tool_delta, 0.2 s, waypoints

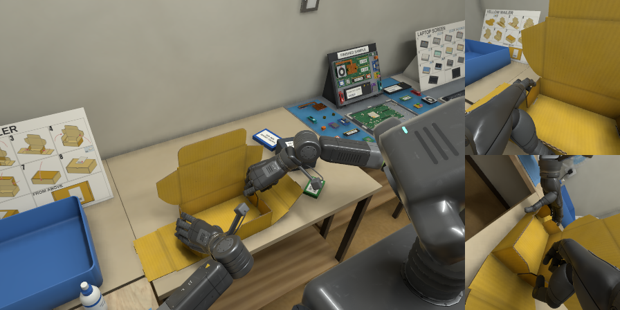R 88 712 664, -22 93 30, -87 -5 -49, 12, tips 17 28 107, 18 66 108, 6 44 77, -10 41 65, -21 39 59. L -44 738 549, 17 75 64, 93 9 -35, 96, tips 14 36 107, 23 -132 106, 4 -130 108, -12 -131 105, -31 -124 84. Base. Camera 1566, 2 65 76, 100 -2 0

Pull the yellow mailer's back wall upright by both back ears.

R494488467491508502501t500500500i500500500m500500498r500499500l500500500 L494502506496499497500t500499501i490509505m501501501r500501500l500500500 B500500500
